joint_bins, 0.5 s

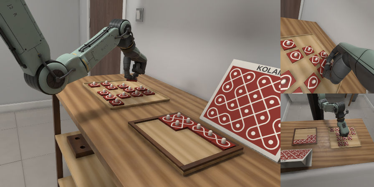R joints -9 20 101 1 -83 -1, 678 119 82, 1 1 -100, 98 18 1, 0, tips 23 43 128, 25 69 130, 8 54 76, -13 51 67. Torso joints 583. Base. Camera 13 -619 340, 66 68 -31, 73 -68 7

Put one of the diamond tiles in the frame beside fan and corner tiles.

162 106 160 111 117 150 0 128 128 128 128 128 128 128 128 128 128 128 128 128 128 128 128
